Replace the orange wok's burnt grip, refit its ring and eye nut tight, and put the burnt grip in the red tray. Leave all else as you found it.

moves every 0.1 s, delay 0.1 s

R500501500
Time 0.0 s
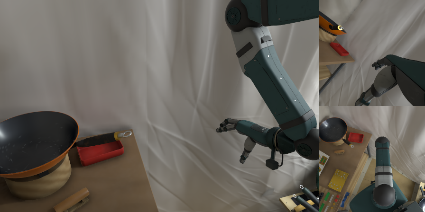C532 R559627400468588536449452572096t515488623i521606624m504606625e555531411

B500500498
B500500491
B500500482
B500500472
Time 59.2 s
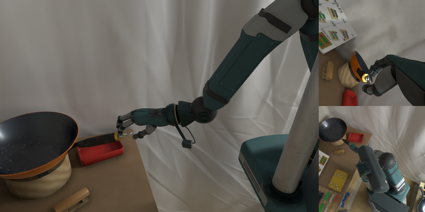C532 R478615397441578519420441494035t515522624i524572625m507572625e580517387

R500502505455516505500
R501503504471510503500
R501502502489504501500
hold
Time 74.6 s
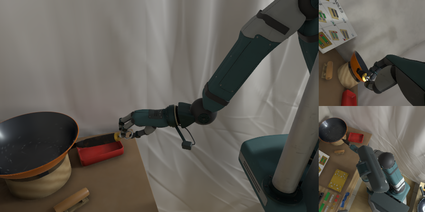C532 R478615397440576525420442484015t515532623i523562625m507563624e579517387

Rm500507501
hold
Rt500498500i501501500
hold
Rm500501500
R500501500500500501500
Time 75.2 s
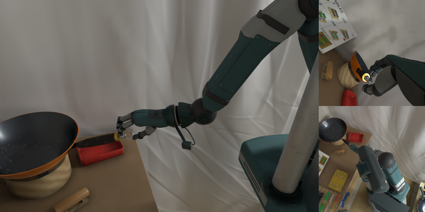C532 R478615397440576525420442484034t515522624i524571626m507571625e579517387

R501502500498501505500
R501503500495502509500
R501504501493502515500
R501505502491502520500
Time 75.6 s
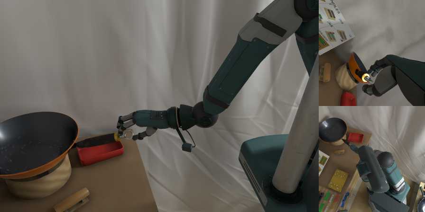C532 R478615397435573523424436488035t515522624i524572626m507572625e577518388

R501505502489502523500
R502505502488501524500
R502505501490500523500
R501505501492499520500
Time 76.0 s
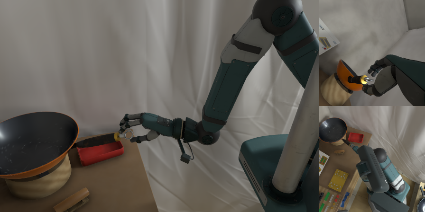C532 R478616398416552515447415501035t515522624i524572626m507572625e562528390

R500504501494499515500
R500504501496499510500
R500502500498499506500
hold
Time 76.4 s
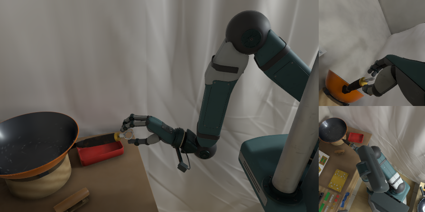C532 R478617398406534510467406509035t515522624i524572626m507572625e551539392

hold
hold
hold
R495503500t500505500i500494500m500496500
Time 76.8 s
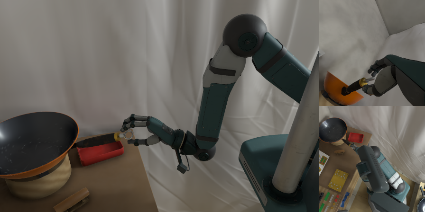C532 R478616398406532509469405509035t515522624i524572626m507572625e550540392

R490504501
R492504501i500494500m500496500
Rt500504500i500494500m500496500
Rt500504500i500494500m500496500
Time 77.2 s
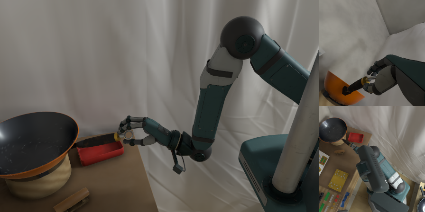C532 R475618398406532509469405509025t515526624i524565626m507568625e549541392

Rt500504500i500494500m500496500
Rt500504500i499494500m500496500
Rt500504500i499494499m500496500
Rt500504500i500494499m500496500
